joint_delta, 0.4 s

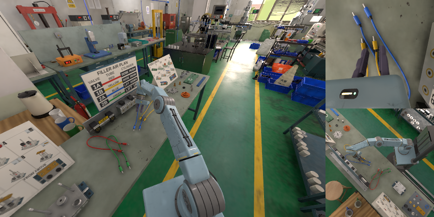R joints 1 71 28 36 -41 127 8, 675 152 73, -50 38 -78, 61 79 0, 26. Torso joints 497. Camera 20 159 642, 71 -23 -66, -31 -95 0

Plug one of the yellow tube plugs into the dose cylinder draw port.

R539475541656567324603493
